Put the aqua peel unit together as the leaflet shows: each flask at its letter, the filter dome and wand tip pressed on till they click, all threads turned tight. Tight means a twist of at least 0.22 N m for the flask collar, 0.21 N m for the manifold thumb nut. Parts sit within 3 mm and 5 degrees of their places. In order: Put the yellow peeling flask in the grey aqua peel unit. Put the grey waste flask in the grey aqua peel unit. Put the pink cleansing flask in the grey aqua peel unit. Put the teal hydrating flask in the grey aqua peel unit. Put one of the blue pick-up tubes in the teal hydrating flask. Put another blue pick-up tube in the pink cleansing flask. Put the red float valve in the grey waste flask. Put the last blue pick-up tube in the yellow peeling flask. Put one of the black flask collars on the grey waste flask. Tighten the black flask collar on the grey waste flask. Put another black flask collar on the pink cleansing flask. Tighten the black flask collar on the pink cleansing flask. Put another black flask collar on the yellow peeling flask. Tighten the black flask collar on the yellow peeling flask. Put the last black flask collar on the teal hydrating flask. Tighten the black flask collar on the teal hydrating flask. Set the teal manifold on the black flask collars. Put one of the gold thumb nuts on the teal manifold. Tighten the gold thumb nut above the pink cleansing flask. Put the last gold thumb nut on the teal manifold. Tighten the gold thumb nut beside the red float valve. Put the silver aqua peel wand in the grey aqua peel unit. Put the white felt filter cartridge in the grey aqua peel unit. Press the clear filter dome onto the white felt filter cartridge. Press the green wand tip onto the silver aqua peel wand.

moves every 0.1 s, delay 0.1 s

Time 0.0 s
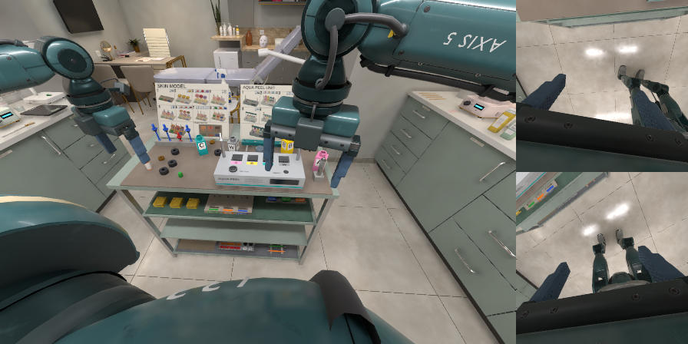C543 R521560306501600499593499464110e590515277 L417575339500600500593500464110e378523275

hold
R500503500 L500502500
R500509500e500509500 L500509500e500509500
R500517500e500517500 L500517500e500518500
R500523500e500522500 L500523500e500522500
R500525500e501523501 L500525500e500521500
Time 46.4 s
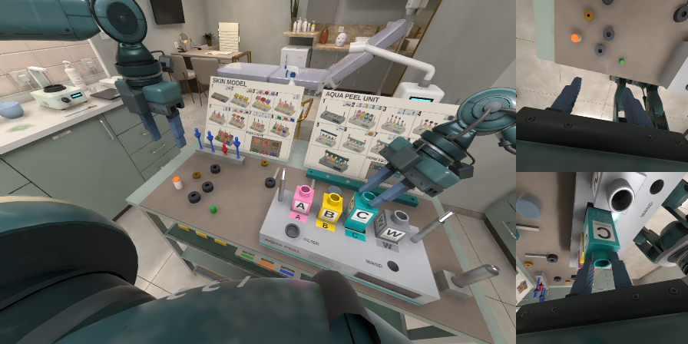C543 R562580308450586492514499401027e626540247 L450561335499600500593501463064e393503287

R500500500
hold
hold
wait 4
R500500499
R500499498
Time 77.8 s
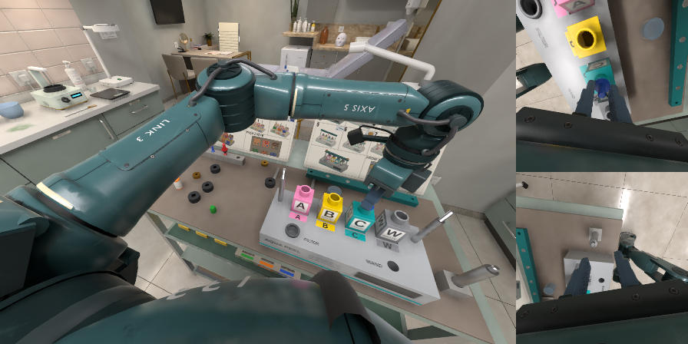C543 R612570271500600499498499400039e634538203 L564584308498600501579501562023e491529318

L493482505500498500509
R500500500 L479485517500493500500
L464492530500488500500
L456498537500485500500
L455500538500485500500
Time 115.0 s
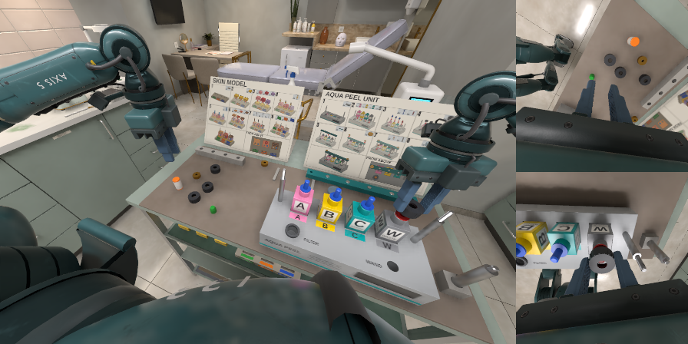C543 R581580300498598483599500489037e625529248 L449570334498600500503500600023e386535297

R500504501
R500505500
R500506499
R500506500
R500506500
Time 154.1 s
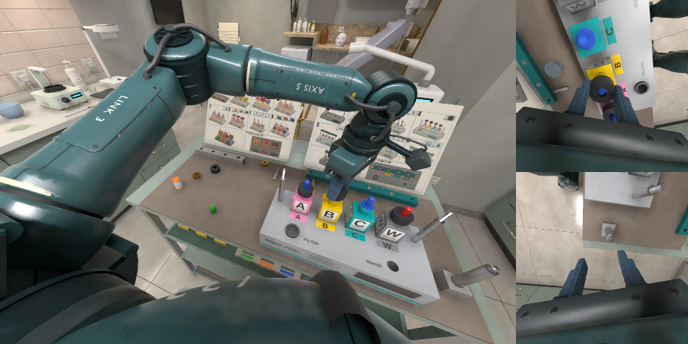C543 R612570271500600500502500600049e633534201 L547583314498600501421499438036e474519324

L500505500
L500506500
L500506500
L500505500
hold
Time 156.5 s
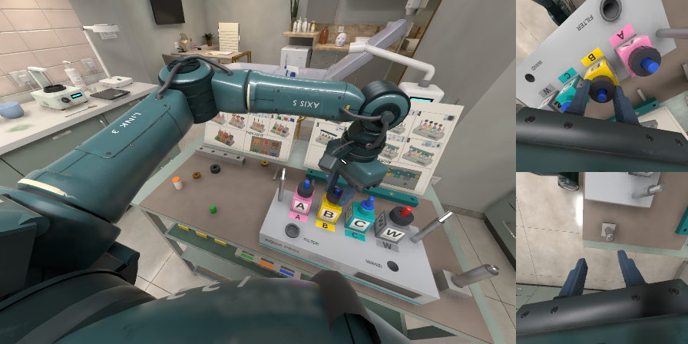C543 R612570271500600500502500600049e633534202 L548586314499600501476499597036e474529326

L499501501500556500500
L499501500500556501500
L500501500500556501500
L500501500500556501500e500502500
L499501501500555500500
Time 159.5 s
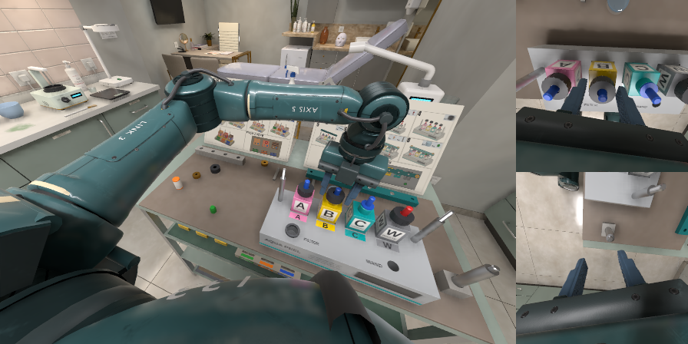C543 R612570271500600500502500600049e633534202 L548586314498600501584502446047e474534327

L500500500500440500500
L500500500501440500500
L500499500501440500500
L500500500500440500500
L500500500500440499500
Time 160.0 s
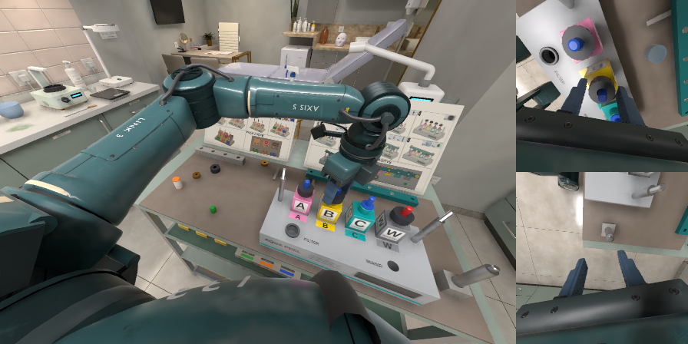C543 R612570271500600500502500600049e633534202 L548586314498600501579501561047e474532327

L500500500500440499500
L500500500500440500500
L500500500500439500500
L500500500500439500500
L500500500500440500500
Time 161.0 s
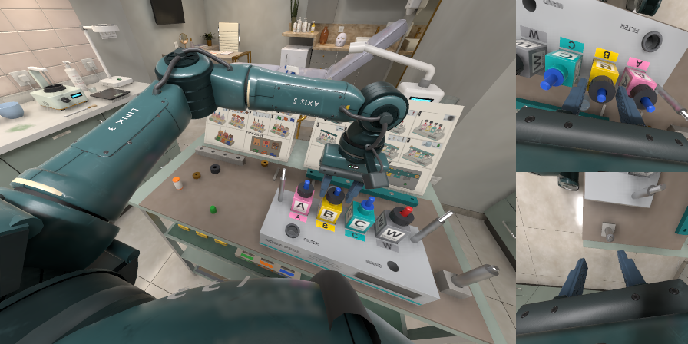C543 R612570271500600500502500600049e633534201 L548587314499600501406498534047e474526326

L500500500500465500500
hold
L500500499500498500500
L500500499500504500500
L500500500500525500500
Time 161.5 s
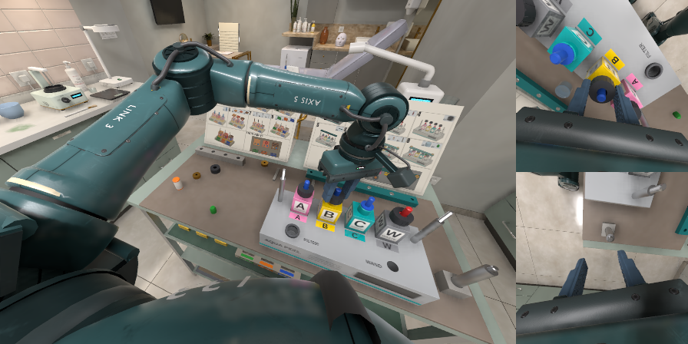C543 R612570271500600500502500600049e633534201 L548587314499600501402499481037e474524325

L500500500500548500490
L500500500500558500500
L500500500500560500500
L500500500500560500500
L500500501500560500500
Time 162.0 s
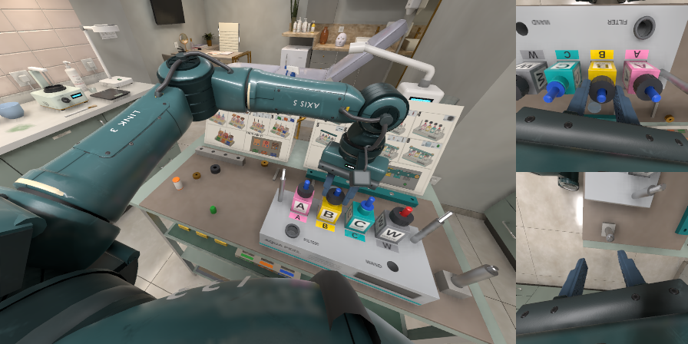C543 R612570271500600500502500600049e633534201 L548587314499600501425499566037e474528326

L500500501500560500500
L499500500500560500500
L499500500500560500500
L500501500501560500500
L500501501501560501500
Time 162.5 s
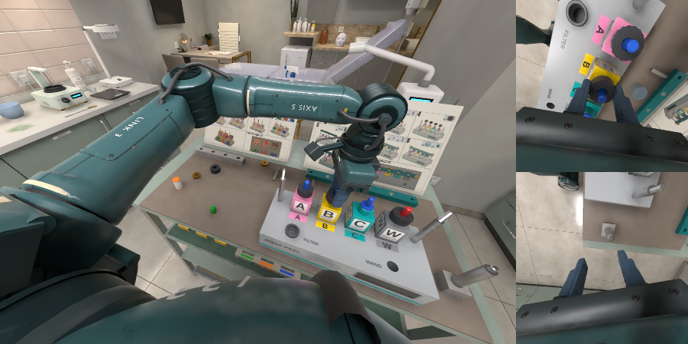C543 R612570271500600500502500600049e633534201 L548587314499600500516500599037e474532327

L500500501500561501500
L500500501500561500500
L500500500500560500500
L500500500500560500500e500501500
L500501500500560500500
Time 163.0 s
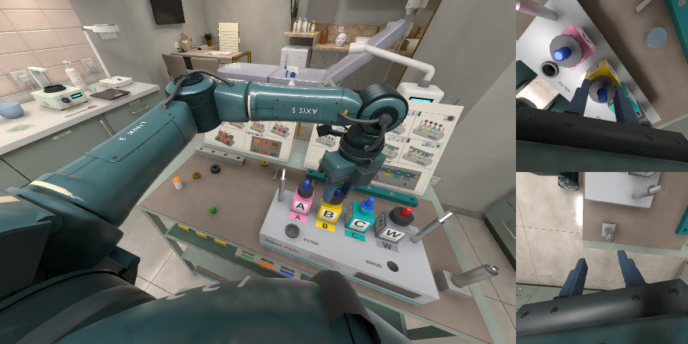C543 R612570271500600500502500600049e633534201 L548587314498600501598501517037e474534327

L500501501500560500500
L500500501500560500500
L500501500500560500500
L500501500500560500500
L500501500500561500500
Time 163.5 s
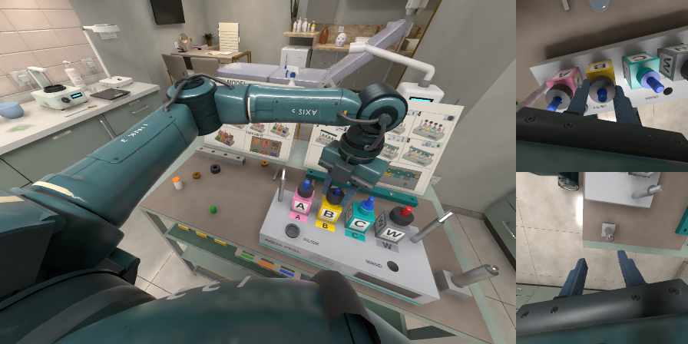C543 R612570271500600500502500600049e633534201 L548587314499600500559501419037e474536327

L500500500500557500500
L500500500500535500500
L500500500501513500500
hold
hold
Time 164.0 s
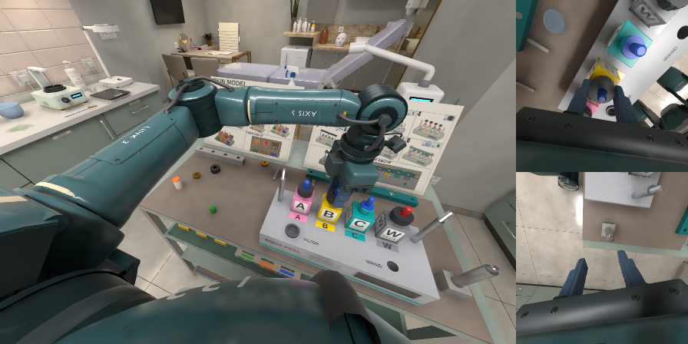C543 R612570271500600500502500600049e633534201 L548587314499600501497501400037e474537327

L500500501500500500510
hold
hold
hold
L500500500500496501500
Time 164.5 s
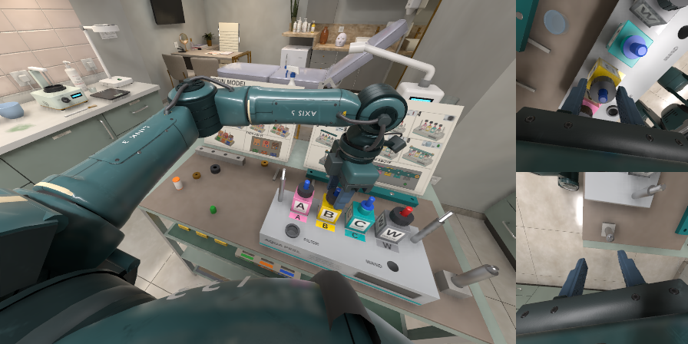C543 R612570271500600500502500600049e633534201 L548587314499600501497501400047e474537327

L500500500500475500500
L500500500500452500500
L499500500500442500500
L500500500500440500500
L500500500500440500500e501492499
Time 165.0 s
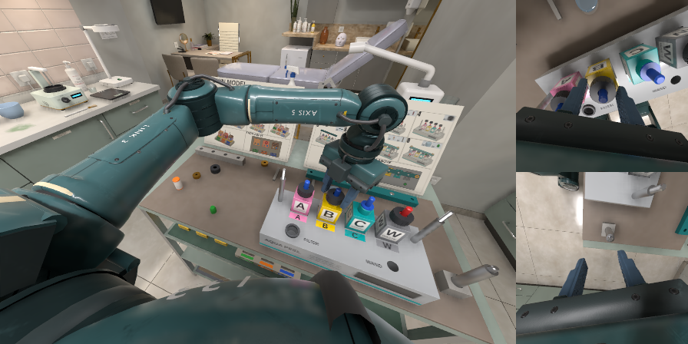C543 R612570271500600500502500600049e633534201 L548587314498600501562501421047e474537327

L500500500500440500500
L500500499500440500500
L500500500501440500500
L500500500501440500500
L500500500500440500500
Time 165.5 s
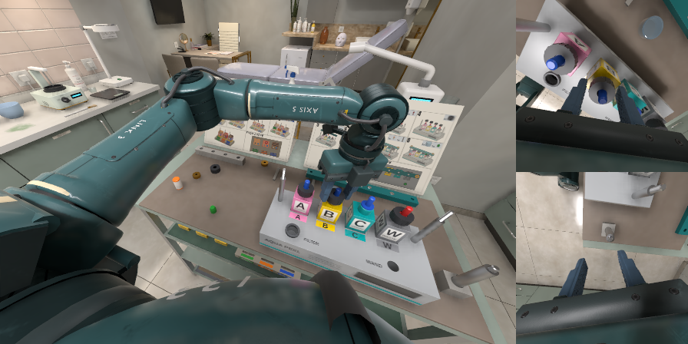C543 R612570271500600500502500600049e633534201 L548587314498600501598502521047e474533327

L500500500500440499500
L500500500500440499500
L500499500500440500500
L500499500500440500500
L500500500500440500500
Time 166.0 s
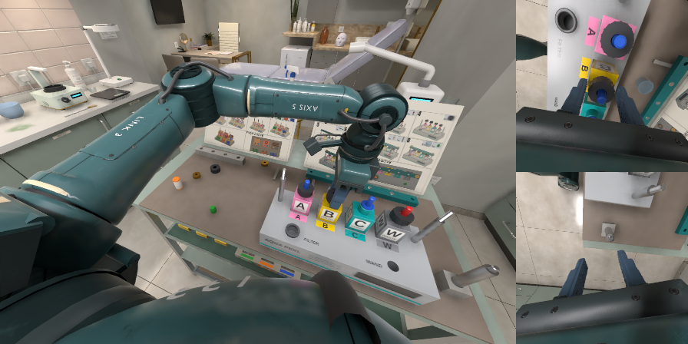C543 R612570271500600500502500600049e633534201 L548587314498600501523500597047e474531327

L500501500500440500500
L500500500500440500500
L500500500500440500500
L500500500500440500500
L500500500500440500500
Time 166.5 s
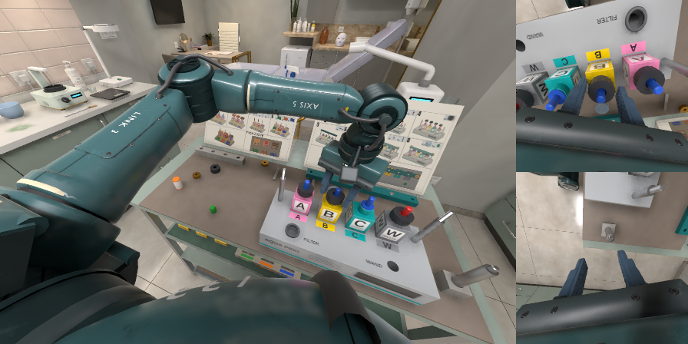C543 R612570271500600500502500600049e633534202 L547587314499600500423499563047e474529326

L500500500501440500500
L500500500501444500482
L501499499500465500500
L500500499499487500500
L500500500
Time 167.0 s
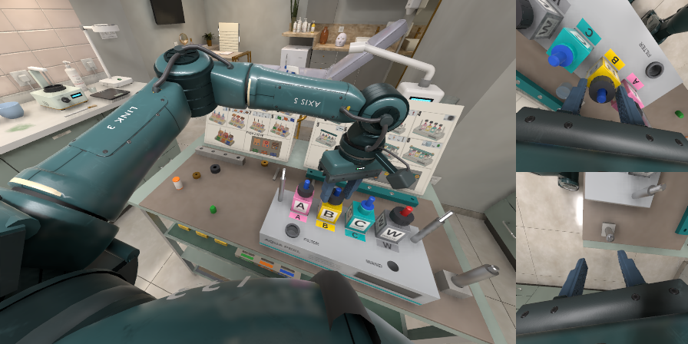C543 R612570271500600500502500600049e633534202 L548587314499600501402499482047e474525325

L500500501500500500500
hold
L500500500
hold
L500500500500504500500
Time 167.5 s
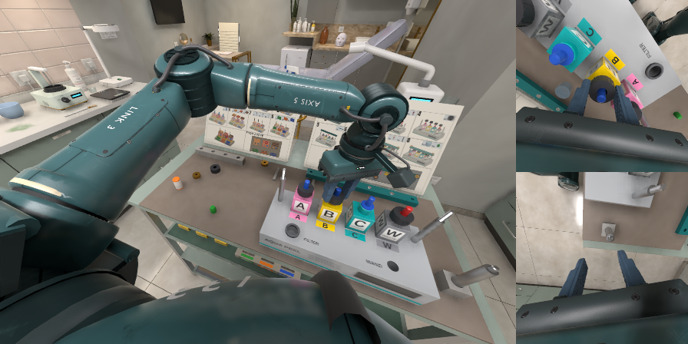C543 R612570271500600500502500600049e633534202 L548587314499600501402499481037e474526325

L500500500500525500500
L500500500500547500500
L500500500500558500500e500504501
L500500500500560500500
L500501500500560500500
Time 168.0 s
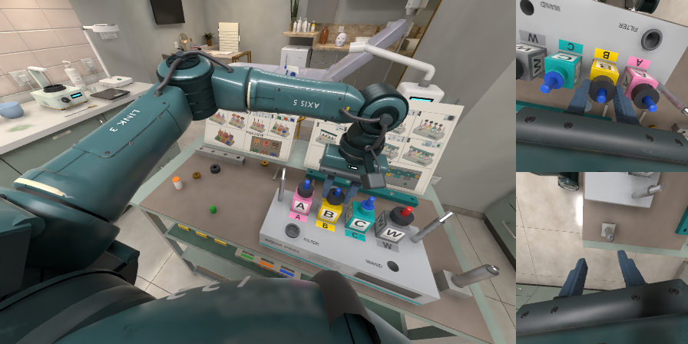C543 R612570271500600500502500600049e633534201 L548587314499600501412498548037e474527326

L499501500500560500500
L499500500500560500500
L500500501500560500500
L500501501500560501500
L500501500500560501500
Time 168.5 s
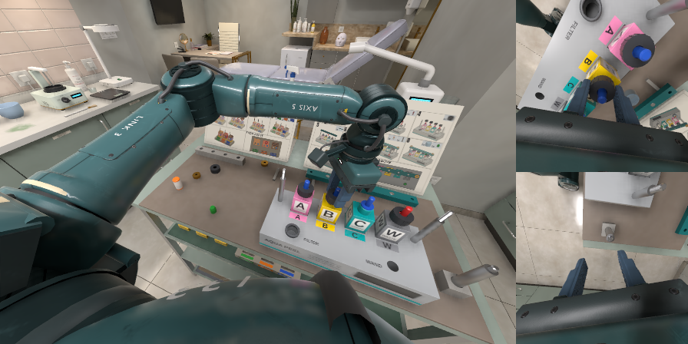C543 R612570271500600500502500600049e633534201 L548587314499600500494499600037e474531327

L499501500500561500500
L499501501500561500500
L499501501500560500500
L500501501500560500500
L500501501500560500500
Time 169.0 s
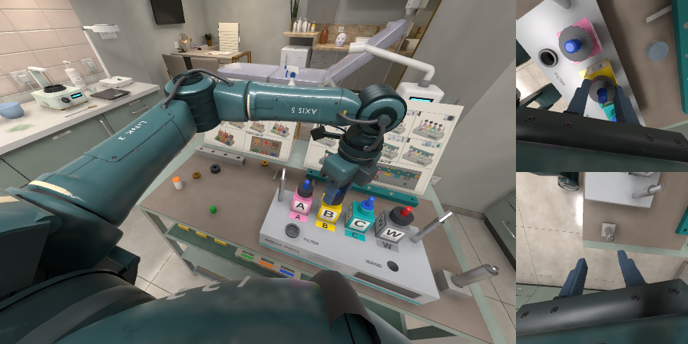C543 R612570271500600500502500600049e633534202 L548587314499600500592501539037e474534327

L500501500500560500500e500500500
L500501500501560500500
L500501500501560500500
L500501501500560500500
L500501501500561500500
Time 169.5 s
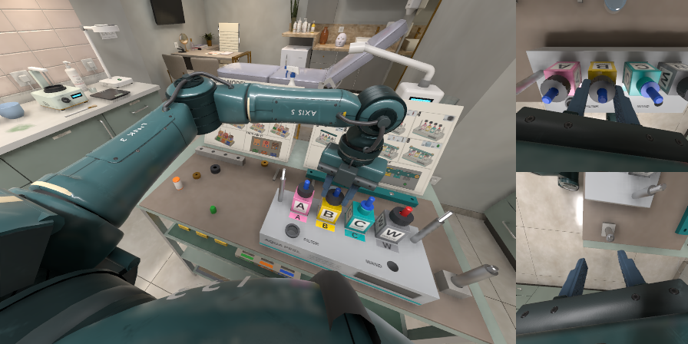C543 R612570271500600500502500600049e633534202 L548588314499600501582501443037e474535327

L500501501500561500500
L500501500500556500500
L500501500500535501500
hold
L500500500500502500500
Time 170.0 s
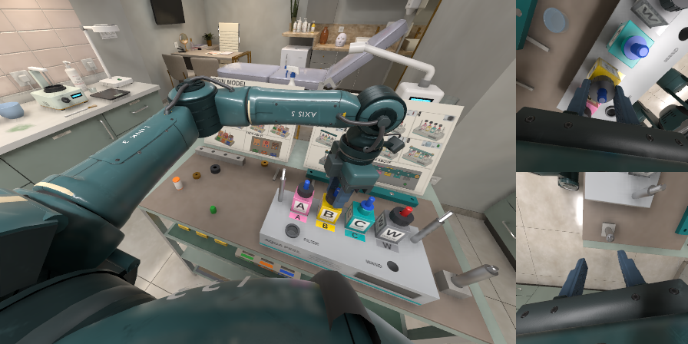C543 R612570271500600500502500600049e633534201 L548588314499600500499500400037e474537327

hold
L500500500500500500510
hold
hold
hold
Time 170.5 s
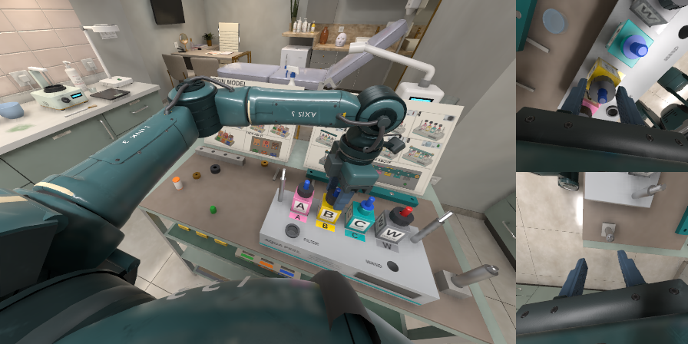C543 R612570271500600500502500600049e633534201 L548588314499600501497500400047e474537327

L500500500500496500500
L500500500500475500500
L500500500500453500500
L500500500500443500500
L500500501501441500500
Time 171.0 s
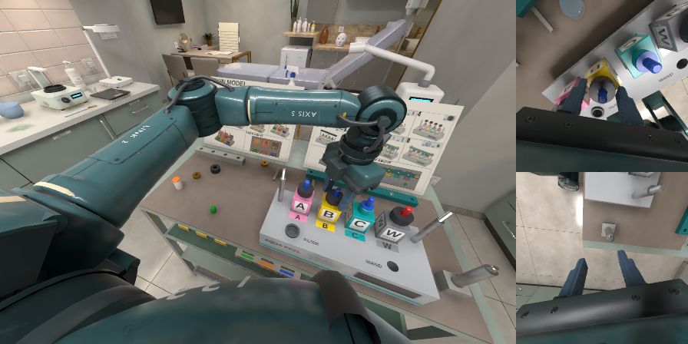C543 R612570271500600500502500600049e633534201 L548588314499600500542501409047e474537327

L500500501501441500500
L500500500500441500500
L500500499500441500500
L500500500500440500500
L500500500500440499500e498493500
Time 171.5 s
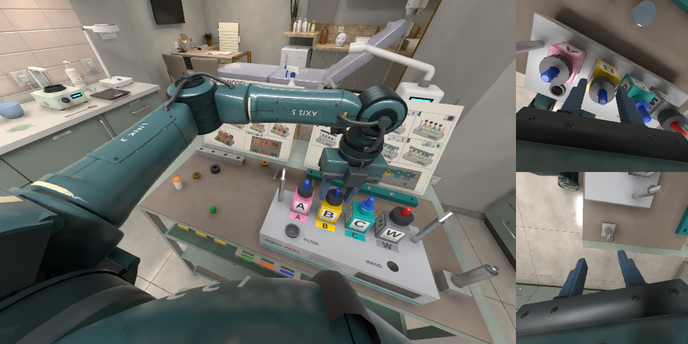C543 R612570271500600500502500600049e633534201 L548588314498600501599502486047e474535327

L500500500500440499500
L500500500500441500500
L500500500500441500500
L500499500500441500500
L500500500500440500500
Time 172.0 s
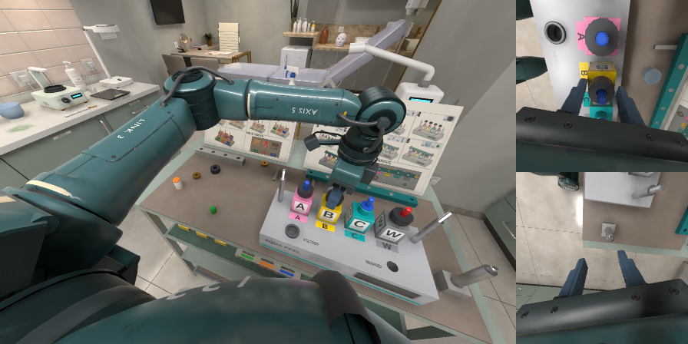C543 R612570271500600500502500600049e633534201 L548588314499600501547500588047e474533327

L500500500500440500500
L500500500500441500500
L500500500501441500500
L500500500501440500500
L500500499500440500500
